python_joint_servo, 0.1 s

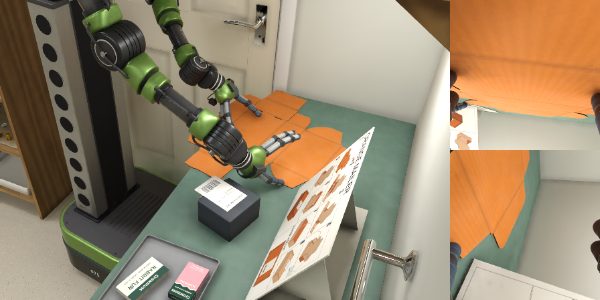R joints -2 25 42 35 -48 -82, 678 -44 83, 49 83 -28, 2 31 95, 126, tips 0 -74 146, 12 74 147, -12 74 147. L joints -33 -16 84 -61 -65 -19, 451 129 19, 72 -14 -68, 13 99 -6, 126, tips 0 76 145, 12 -74 147, -12 -74 147. Torso joints 745. Base. Camera 1040 -990 908, -40 67 -62, 85 52 2
right.servo_j([-0.028, 0.434, 0.729, 0.608, -0.840, -1.430])
right.gripper.move(0.126)
right.move_thumb(0.000, -0.074, 0.146)
right.move_index(0.012, 0.074, 0.147)
right.move_middle(-0.012, 0.074, 0.147)
left.servo_j([-0.579, -0.274, 1.470, -1.072, -1.127, -0.328])
left.gripper.move(0.126)
left.move_thumb(0.000, 0.076, 0.145)
left.move_index(0.012, -0.074, 0.147)
left.move_middle(-0.012, -0.074, 0.147)
torso.move(0.745)
base.move(0.000, 0.000, 0.000)

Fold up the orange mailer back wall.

right.servo_j([-0.044, 0.443, 0.716, 0.605, -0.829, -1.416])
right.move_thumb(0.000, -0.075, 0.146)
left.servo_j([-0.572, -0.266, 1.444, -1.066, -1.114, -0.327])
left.move_thumb(0.000, 0.072, 0.147)
left.move_index(0.012, -0.075, 0.146)
torso.move(0.744)
